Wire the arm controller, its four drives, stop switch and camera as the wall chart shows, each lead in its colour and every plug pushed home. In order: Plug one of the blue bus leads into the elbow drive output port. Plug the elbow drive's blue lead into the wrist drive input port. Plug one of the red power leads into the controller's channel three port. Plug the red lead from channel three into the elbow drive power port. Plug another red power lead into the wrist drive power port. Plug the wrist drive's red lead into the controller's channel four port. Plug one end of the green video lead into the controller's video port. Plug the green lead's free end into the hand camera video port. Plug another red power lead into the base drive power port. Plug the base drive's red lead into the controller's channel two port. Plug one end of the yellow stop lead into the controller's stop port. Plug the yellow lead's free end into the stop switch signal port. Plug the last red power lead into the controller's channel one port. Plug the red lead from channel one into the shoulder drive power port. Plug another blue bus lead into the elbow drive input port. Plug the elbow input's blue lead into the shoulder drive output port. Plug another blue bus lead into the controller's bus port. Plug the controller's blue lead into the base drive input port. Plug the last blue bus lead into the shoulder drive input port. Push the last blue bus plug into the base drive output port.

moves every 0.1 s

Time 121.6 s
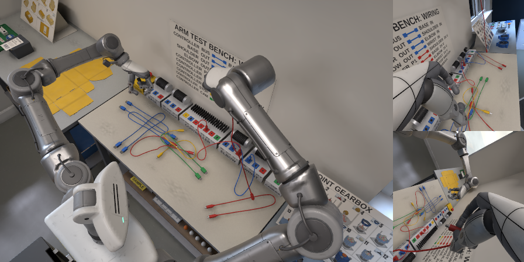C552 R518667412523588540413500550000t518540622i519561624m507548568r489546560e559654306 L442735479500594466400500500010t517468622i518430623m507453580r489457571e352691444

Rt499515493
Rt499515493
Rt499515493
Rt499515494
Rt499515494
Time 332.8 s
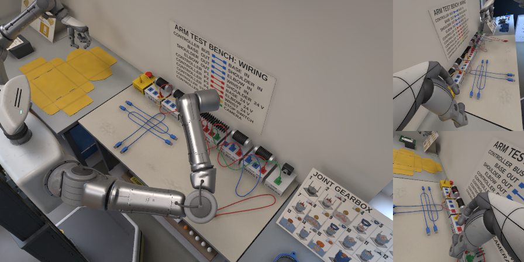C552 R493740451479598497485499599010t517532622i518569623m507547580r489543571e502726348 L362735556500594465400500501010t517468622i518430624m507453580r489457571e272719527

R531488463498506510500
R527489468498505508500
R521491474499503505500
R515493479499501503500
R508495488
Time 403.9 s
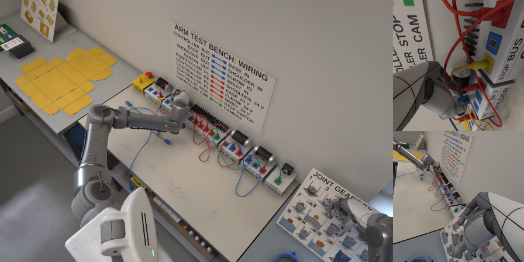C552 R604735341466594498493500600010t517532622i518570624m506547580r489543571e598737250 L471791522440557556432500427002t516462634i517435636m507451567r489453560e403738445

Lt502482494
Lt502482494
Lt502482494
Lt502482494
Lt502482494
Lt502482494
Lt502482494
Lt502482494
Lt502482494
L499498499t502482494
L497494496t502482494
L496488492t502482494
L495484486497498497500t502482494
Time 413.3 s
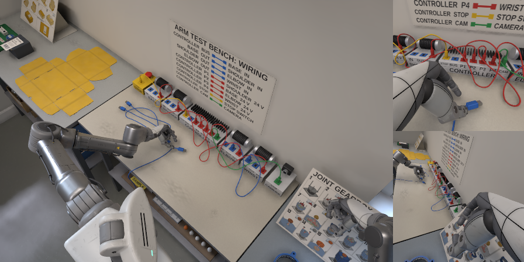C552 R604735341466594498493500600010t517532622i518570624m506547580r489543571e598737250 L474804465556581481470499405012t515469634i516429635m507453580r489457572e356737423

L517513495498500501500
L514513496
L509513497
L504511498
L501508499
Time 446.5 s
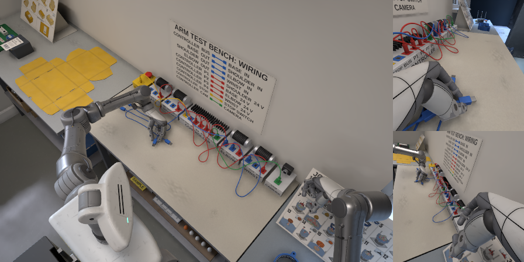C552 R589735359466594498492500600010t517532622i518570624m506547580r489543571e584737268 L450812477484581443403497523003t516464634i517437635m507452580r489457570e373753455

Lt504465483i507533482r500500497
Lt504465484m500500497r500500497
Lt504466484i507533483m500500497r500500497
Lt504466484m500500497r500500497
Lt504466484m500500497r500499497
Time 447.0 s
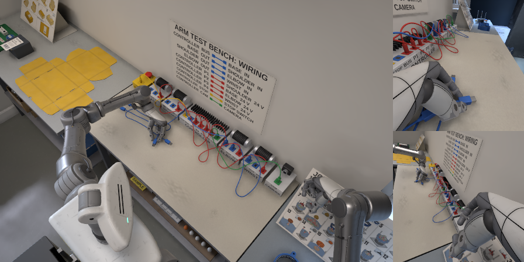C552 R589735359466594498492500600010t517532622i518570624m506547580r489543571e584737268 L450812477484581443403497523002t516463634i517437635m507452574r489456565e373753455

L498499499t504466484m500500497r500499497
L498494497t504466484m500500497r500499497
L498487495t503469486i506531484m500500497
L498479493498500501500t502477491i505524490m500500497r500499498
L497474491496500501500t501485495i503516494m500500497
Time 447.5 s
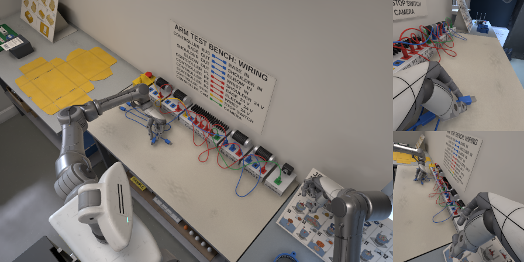C552 R589735359466594497492500600010t517532622i518570624m506547580r489543571e584737268 L449805474483579442403496523002t516463634i517437635m507452569r489455561e371750455

L498469490491500502500t501485495m500499497r500499499
L498466490486500503500t501481493i503520492r500499499
L497465490483500504500t502477491i504523490
L497466490483500504500t502473489i505526488e509493505
L498468490484500503500t503470488i506530486m500500501e507492504
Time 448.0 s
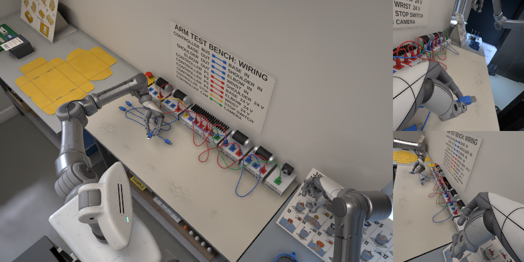C552 R589735359466594497492500600010t517532622i518570624m506547580r489543571e584737268 L448787468479561423403496524003t516463634i517437635m507451567r489454559e371745456

L498469490485500503500t503467485i506532483r500500501
L498474491488500503500t504466484i507534482
L498480493492500502500t504466484
L498488496t503466484
Lt502473489i505527487m500500499r500500499
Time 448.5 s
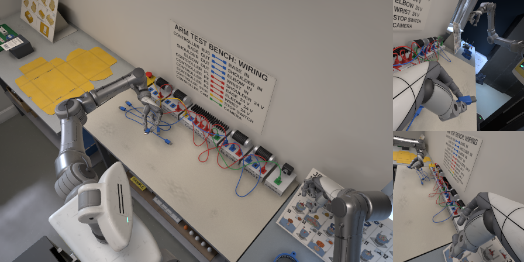C552 R589735359466594497492500600010t517532622i518570624m506547580r489543571e584737268 L447776465477547415403496524002t516463634i517437635m507451568r489454560e371742457

L500499499499500500500t501481493i504520492r500499499
Lt500485495i502516494
Lt500485495i501516494
Lt501484495
Lt501483494m500500501
Lt501483494r500501501
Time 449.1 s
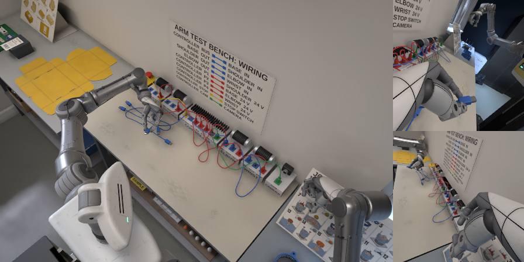C552 R589735359466594497492500600010t517532622i518570624m506547580r489543571e584737268 L447776465477547415403497524003t516464634i517437635m507451567r489453559e371742457

L500499503503499499500t501483494
L503499510508496498500t501484495
L504498515513493497500t501484495
L504498517515492497500t501482494i503518493
L504498516516492498500t501478492i504521491
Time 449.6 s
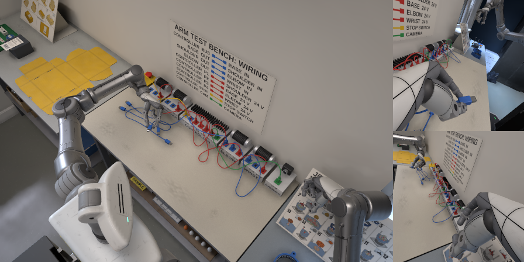C552 R589735359466594497492500600010t517532622i518570624m506547580r489543571e584737268 L449776471486561422401497515003t516464634i517437635m507451568r489454560e369739457

L504499514517492498500t502474490i505524489
L504499513517492498500t502471488i505527487
L504498512517491499500t503468486i506530485
L504499511517491499500t504465484i507533483
L503500511517491500500t503465484
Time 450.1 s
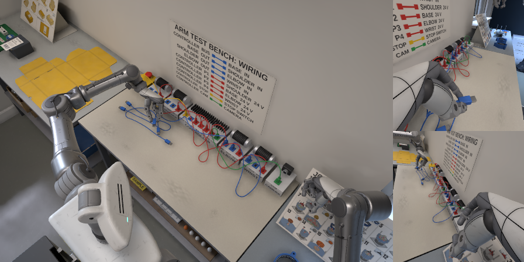C552 R589735359466594497492500600010t517532622i518570624m506547580r489543571e584737268 L452777480498583444400497499003t516463634i517438635m507451568r489454560e361733454

L503500511516491501500t503465484
L504500510516492501500t503465484e489485495
L504500509517492501500t503465484
L504500509517492502500t503466483i507533482
L504501509517492503500t503466483
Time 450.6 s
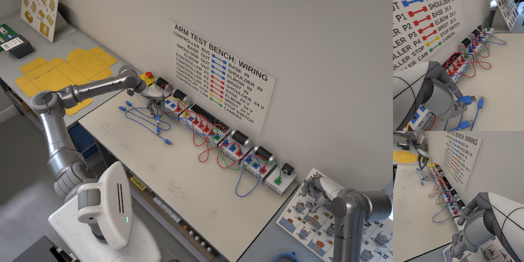C552 R589735359466594497492500600010t517532622i518570624m506547580r489543571e584737268 L455778488502596471402497482002t516463634i517437635m507451568r489454560e355725451

L505501509517491503500t503466484
L505501509516491503500t503466484
L505501509516492504500t503466484
L505501509517492505500t503466484
L505502508516492505500t503466484
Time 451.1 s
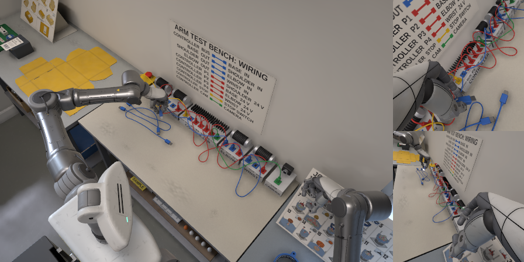C552 R589735359466594497492500600010t517532622i518570624m506547580r489543571e584737268 L458779495497600502406497466002t516463634i517437635m507451568r489454560e354723451

L505503508516492505500t503466484
L506503509516492506500t503466484
L506503510515492507500t503466484
L507504510515492508500t503466484
L507504511515491508500t503466484
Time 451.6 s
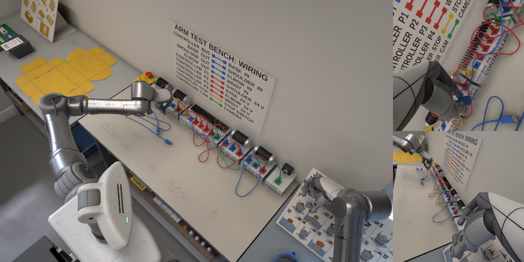C552 R589735359466594497492500600010t517532622i518570624m506547580r489543571e584737268 L461780502483595528412498452002t516463634i517437635m507451568r489454560e361731454

L507504511515491508500t503466484
L507505511515492509500t503466484
L507506512514492510500t503466484
L507506512514492510500t503466484
L508506513514491510500t503466484
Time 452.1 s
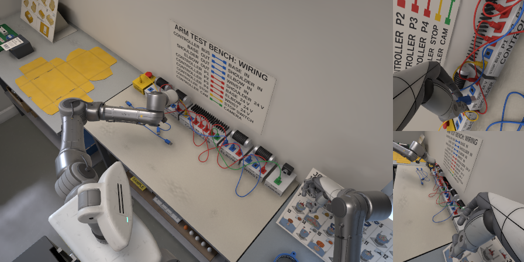C552 R589735359466594497492500600010t517532622i518570624m506547580r489543571e584737268 L464783509463580547421499439002t516463634i517437635m507451568r489454560e375742458

L509508514513491511500t503466484
L510510515513492512500t503466484
L510510516512493511500t503466484i507534482
L510512517509494508500t503466484
L510513515506496505500t503466484e528507502
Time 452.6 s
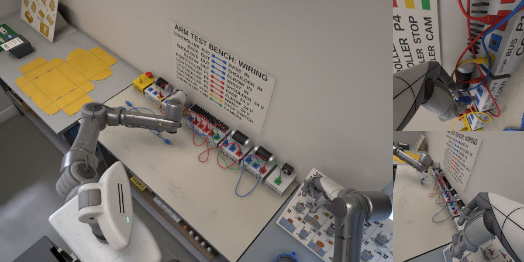C552 R589735359466594497492500600010t517532622i518570624m506547580r489543571e584737268 L469787519442560555431500428002t516463634i517437635m507451568r489454560e393751460

L508512511503499503500t504465484i507535482e519505501
L504508507501500501500t504465484
Lt504467485i507533483
L499501500t503474490i505526488m500500499r500499499
Lt502482494i503518493
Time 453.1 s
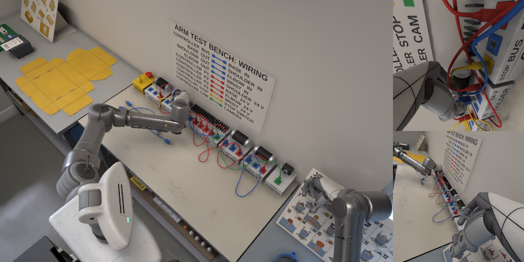C552 R589735359466594498492500600010t517532622i518570624m506547580r489543571e584737268 L471791522440557556432500427002t516463634i517437635m507451568r489454560e398752460

Lt502483495i503518494
Lt502482495
Lt502482494m500500501
Lt502481494
L500499499t502481494i503519493r500501501
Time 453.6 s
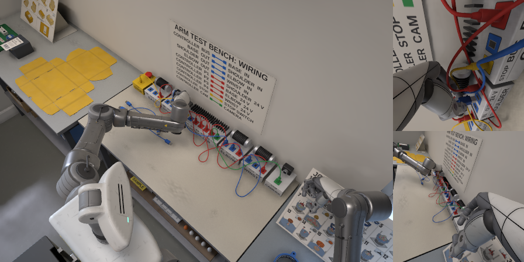C552 R589735359466594498492500600010t517532622i518570624m506547580r489543571e584737268 L471791522440557556432500427003t516463634i517437636m507451567r489453559e398752460

Lt502481494
Lt502481494
Lt502481494
Lt502481494
L498500501500500498500t502481494
L497501502500500495500t502481494
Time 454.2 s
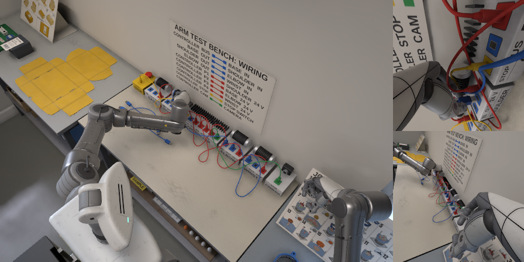C552 R589735359466594498492500600010t517532622i518570624m506547580r489543571e584737268 L471792523441559556432501427003t516463635i517437636m507451568r489454560e398752460

L496501502499500494500t502481494
L497500502499500494500t502481494
L498501501t502481494
Lt502481494
L499501499t502481494
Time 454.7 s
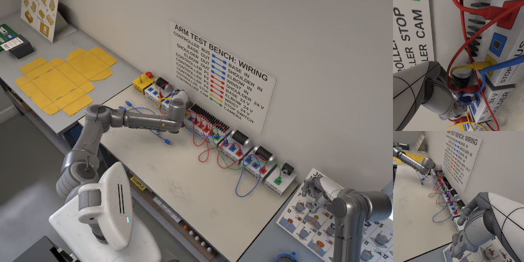C552 R589735359466594498492500600010t517532622i518570624m506547580r489543571e584737268 L471793523445563555432505427003t516463635i517437636m507451568r489454560e395753459

L499502499t502481494
L499503499t502481494
L499504500t502481494
Lt502481494
Lt502477492i504523491
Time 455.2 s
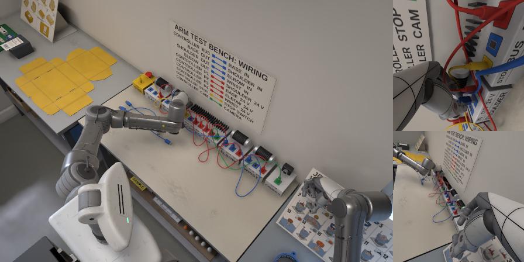C552 R589735359466594498492500600010t517532622i518570624m506547580r489543571e584737268 L471794523445563555432505427003t516463635i517437636m507451568r489454560e395754459

Lt503474490i505526489
Lt504470488i506529487
Lt504465485i507534483
L498504500t505462482i508537480
L498506500t505462482
L498506500t505462482
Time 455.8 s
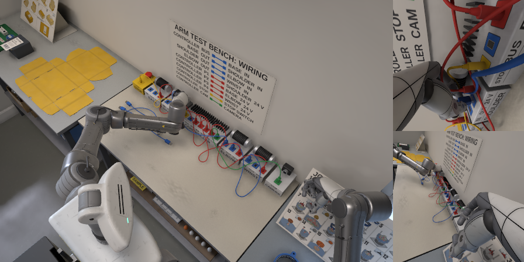C552 R589735359466594498492500600010t517532622i518570624m506547580r489543571e584737268 L471795523445563555432505427002t516463635i517437636m507451568r489454560e395754459

Lt505463482
L498504500t505462482
L498505501t505463482
L498506501t505463482
L498508501t505462482
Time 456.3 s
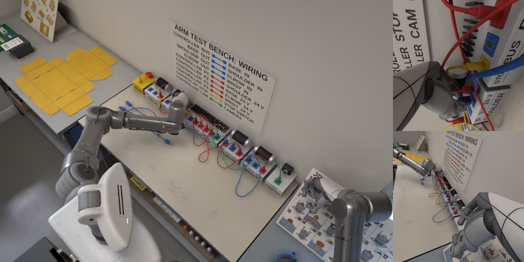C552 R589735359466594498492500600010t517532622i518570624m506547580r489543571e584737268 L471795523445563555432505427002t516462635i517437636m507451568r489454560e395755459

L497509501t505463482
L497510501t505462482
L497511502t505463482
Lt505463482
Lt505462482
Lt505462482
Lt505462482
Lt505462482
Lt505463482
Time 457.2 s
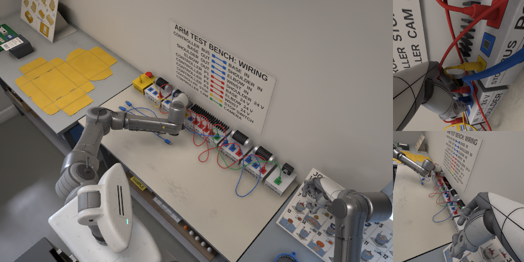C552 R589735359466594498492500600010t517532622i518570624m506547580r489543571e584737268 L471796523445563555432505427002t516463635i517437636m507451568r489454560e395755459

L497504500t503471487i505529486m500500502r500501502
L498500499500500500500t501489495i502510495m500501504r500502506
L498499499t499504499i499495499m500502510r500502509
Lt499507500i498492499m500501506r500501506
L498497498t499507500i499492500r500501505
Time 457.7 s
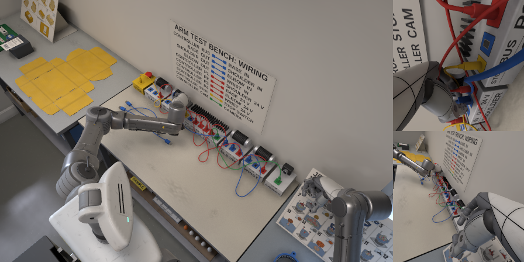C552 R589735359466594497492500600010t517532622i518570624m506547580r489543571e584737268 L471797523445563555432505427007t516466634i517433635m507453576r489456569e395755459

L498494498t499505501i499493501m499500502
L501490495t500501501
L504487492t500499500m500500502
L505481488m500500502e505492503
L504474485i500501500m500500502e503489504
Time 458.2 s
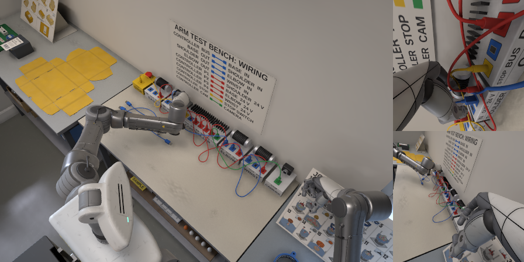C552 R589735359466594497492500600010t517532622i518570624m506547580r489543571e584737268 L472791520445563556432505427014t515469634i516426636m507453578r489457571e395753460

L498470484497500496500i500503500e495489503
L491471484492500492500m500500501e486487502
L487476485489499490500e481486501
L486484485488499488500
L487490484487499487500
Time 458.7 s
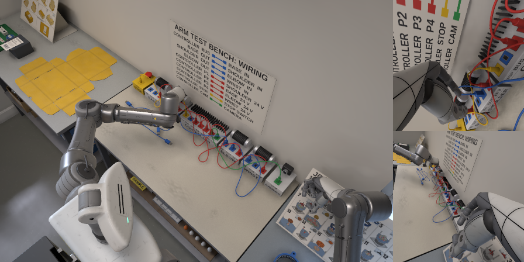C552 R589735359466594498492500600010t517532622i518570624m506547580r489543571e584737268 L469778511456577546433505426012t515469634i516429636m507453580r489457571e386746460

L487495483487499487500
L488498484487499487500
L489500485487499486500
L490502485487499486500
L490503485487499487500
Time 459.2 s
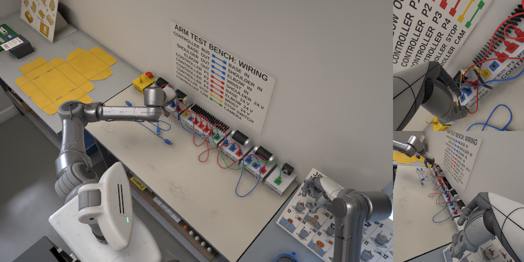C552 R589735359466594498492500600010t517532622i518570624m506547580r489543571e584737268 L464778501478594524435504424012t515469634i516429636m507453580r489457571e371744456

L490504486487499486500
L490505487488499486500
L490505487488499486500
L490506487488499486500e474496487
L491508487488500487500
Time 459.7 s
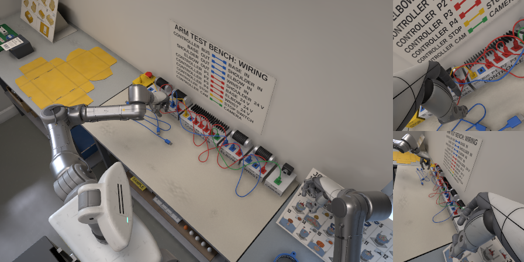C552 R589735359466594498492500600010t517532622i518570624m506547580r489543571e584737268 L460781493503600501437503422012t515469634i516429636m507453580r489457571e356743450

L491509486488500486500
L491511487488499486500
L491513488488499486500
L491516489488500486500
L492518489488500486500
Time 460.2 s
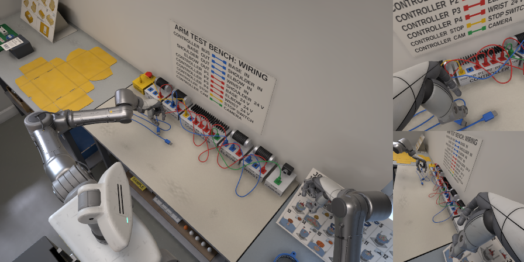C552 R589735359466594498492500600010t517532622i518570624m506547580r489543571e584737268 L456788486529593478438501422012t515469634i516429636m507453580r489457571e344744441

L493522491488499486500
L494525492488499486500
L496525494492500490500
L497521497497500496500
L499513498499500499500
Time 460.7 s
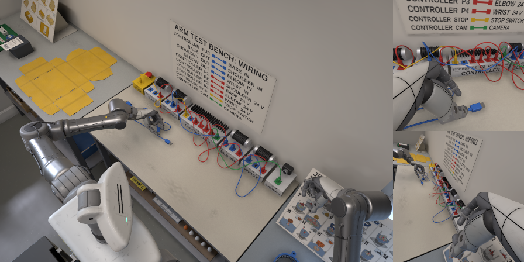C552 R589735359466594498492500600010t517532622i518570624m506547580r489543571e584737268 L455801482546581464438500421012t515469634i516429636m507453580r489457571e339752435

hold
hold
hold
hold
L505503495500499500500
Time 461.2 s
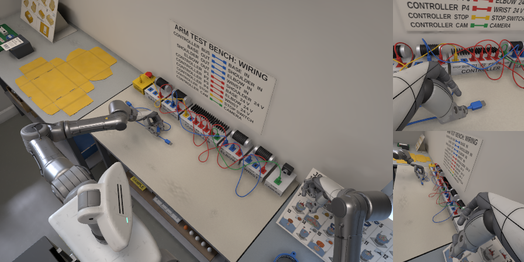C552 R589735359466594497492500600010t517532622i518570624m506547580r489543571e584737268 L455802481546581464438500421012t515469634i516429636m507453580r489457571e339753434

L511507491499499500500
L514510490499500501500
L514512490499500501500
L511514491
L507514493500499500500
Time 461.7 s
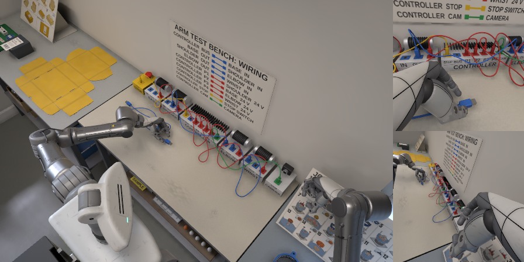C552 R589735359466594497492500600010t517532622i518570624m506547580r489543571e584737268 L462809476546581463439498421012t515469634i516429636m507453580r489457571e344762434

L504511496
L501508498
hold
L499501499
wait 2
Lt500498501i500505500
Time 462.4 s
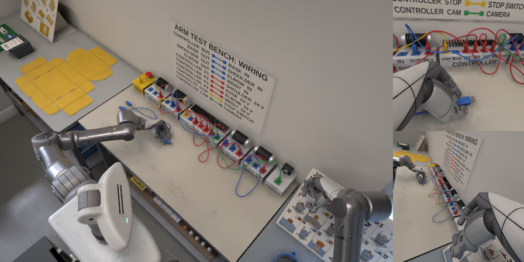C552 R589735359466594498492500600010t517532622i518570624m506547580r489543571e584737268 L463812476546581463440498420012t515469634i516429636m507453580r489457571e345765433

L499501499501500500500t501496500i501506500
Lt501495500i501507500
Lt501494500i501507500
Li500506500
Lt500498499i500503499
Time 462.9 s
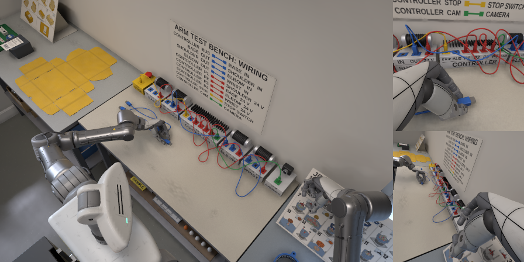C552 R589735359466594498492500600010t517532622i518570624m506547580r489543571e584737268 L463811476546581464440499420005t516467635i517437637m507453580r489457571e345765433

Lt501484495i502515494m500500498r500500498
Lt503471488i505527487m500500496r500500497
Lt505462483i507533482r500500497
L500500499t505463483m500500497r500500497
L499494500t504464484i506534482m500500497r500500497
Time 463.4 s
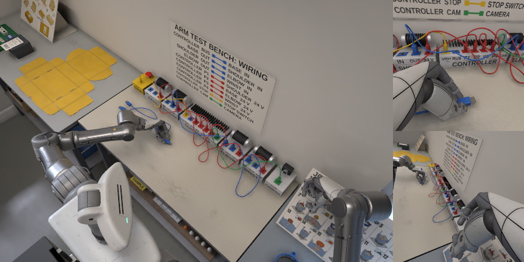C552 R589735359466594498492500600010t517532622i518570624m506547580r489543571e584737268 L463812476546581463440498420002t516464634i517439635m507453576r489457567e345766433

L499486500t504464484m500500497r500500497
L497478502t503471488i505528486m500500497r500500497
L494472504t502479493i503520492m500500497r500499497
L490466508499500499500t501483495i502516494m500500497r500499497
L486461513499500498500t501483494m500500497r500499497
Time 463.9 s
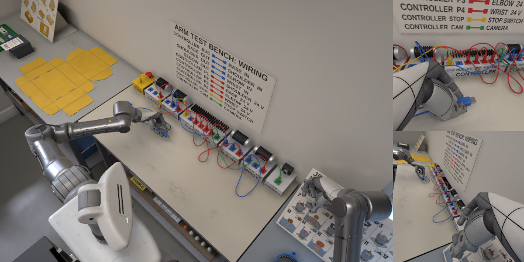C552 R589735359466594498492500600010t517532622i518570624m506547580r489543571e584737268 L459797479547580463440499420003t516465634i518439636m507453571r489456562e342756435

L482459517498501497500t501483494m500500497r500499498
L478460521498501497500t502483494i503517493m500499498r500499499
L475461524498500497500t502481494i503519492m500499498r500498499
L474462525497500497500t502482494i503517493e495480500
L474462526497500497500t502482495
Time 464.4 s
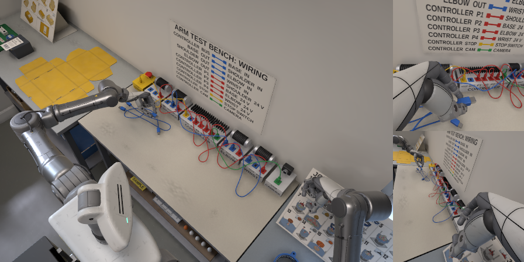C552 R589735359466594498492500600010t517532622i518570624m506547580r489543571e584737268 L447776492552576460439499420004t516465634i518439636m507451568r489453560e336738436

L474463525497500496500t502479493i504520492
L476460522497500496500t502475491i503524490
L480456519496501496500t503472489i502527487
L484453515496501496500t504469487i502530484
L487452512497500496500t504466485i504533482
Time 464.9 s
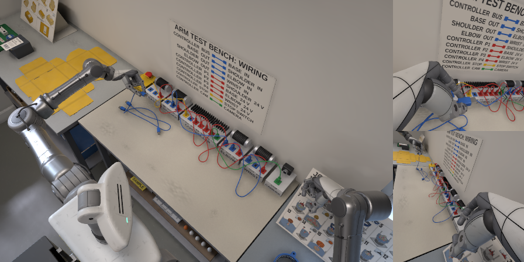C552 R589735359466594498492500600010t517532622i518570624m506547580r489543571e584737268 L437752503557568455439499421003t516465634i518439636m507452567r489453560e337733437

L489450510497500496500t505464483i506534481
L491449508496500496500t504467486i505531484e507481508
L492449506496500496500t504470488i505528486
L494449504497500496500t503478492i504520491m500499499r499499499
L495448503497500495500t502483495i502516494
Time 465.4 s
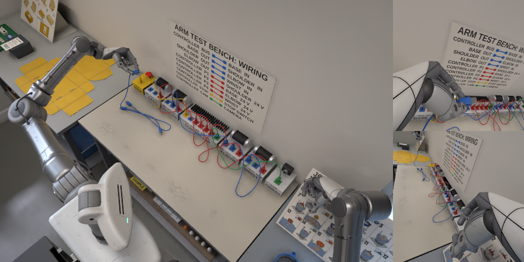C552 R589735359466594497492500600010t517532622i518570624m506547580r489543571e584737268 L433724507563561451439499421003t516464634i523439636m507451567r489453559e340724441

L495448503497500495500t502483494
L496448502497500496500m500500501r500501501
L498449501497500496500e515481511
L499448500496500496500i503517493e516481510
L499448499497500496500t503483495e518483511
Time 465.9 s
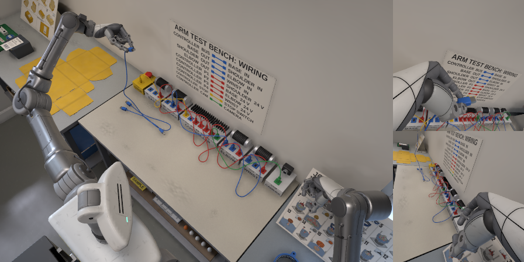C552 R589735359466594497492500600010t517532622i518570624m506547580r489543571e584737268 L431695509567552447439498421004t516465634i518438636m507451567r489453560e347714445

L499448499498500496500t503481494i503519492
L500448498497500496500t503478492i503522490
L500450498497500496500t504474490i505525489
L501452497498500496500t505470488i501528486
L501457497499500497500t505468486i497531483
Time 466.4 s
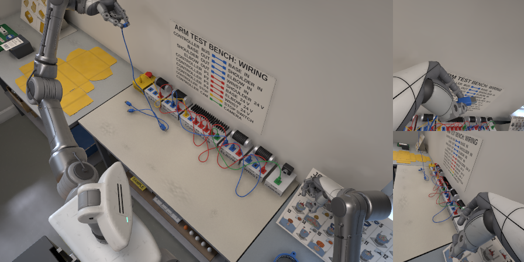C552 R589735359466594497492500600010t517532622i518570624m506547580r489543571e584737268 L431668509570545445439499421003t516465634i518439635m507451567r489453560e359705452

L501463497499500498500t506464484i505534481
L501471497499500498500t506464484i507534482
L501478497t506464484
L500487498t505471488i505528487
Lt504479493i503520492m500500499r500499499
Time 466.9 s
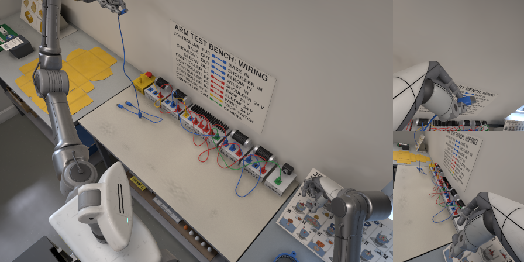C552 R589735359466594497492500600010t517532622i518570624m506547580r489543571e584737268 L432656508571543444439499421003t516464634i517438636m507451567r489453560e368697454

Lt504484495i503517494
hold
Lm500500501
hold
L500499497
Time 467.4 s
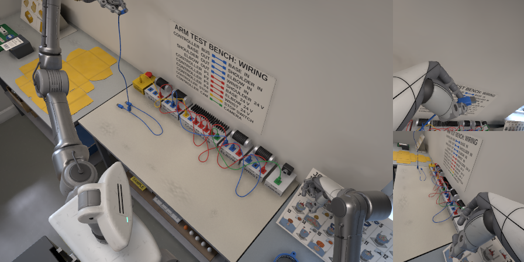C552 R589735359466594497492500600010t517532622i518570624m506547580r489543571e584737268 L432656508571543444439499421004t516465634i518438636m507451567r489453559e368697454

hold
hold
L500499498
hold
hold
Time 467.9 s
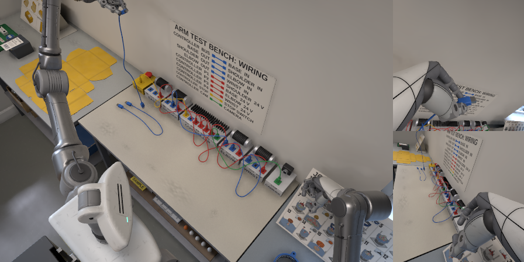C552 R589735359466594497492500600010t517532622i518570624m506547580r489543571e584737268 L432656508571543444439499421004t516465634i518438636m507451568r489453559e368697454

hold
hold
hold
hold
hold
